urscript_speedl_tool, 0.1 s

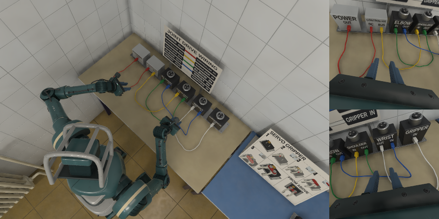R 120 1343 435, 51 68 53, 72 0 -69, 30. L -193 1326 655, 58 72 38, 54 1 -84, 30. Base. Camera 2262, 3 93 35, 100 -3 0

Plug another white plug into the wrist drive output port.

speedl(in_tool([-0.001, -0.003, -0.005, 0.00, 0.00, 0.00]), a=5) # right
rq_move(186) # right
speedl(in_tool([0.000, 0.000, 0.000, 0.00, 0.00, 0.00]), a=5) # left
rq_move(186) # left
set_base([0.000, 0.000, 0.00])
